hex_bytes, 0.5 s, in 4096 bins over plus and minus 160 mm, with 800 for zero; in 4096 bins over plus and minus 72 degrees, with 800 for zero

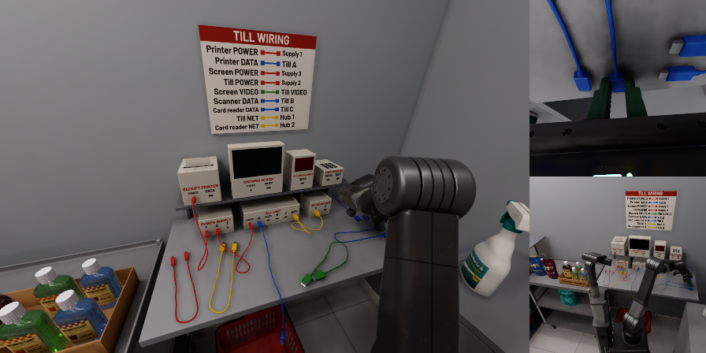R 476 487 585, 49 87 9, -19 1 98, 16. Base. Head 60 24. Camera 1426, 0 41 91, 100 0 0

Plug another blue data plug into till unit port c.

66F8162B27347FF6A4FFF800800800800800
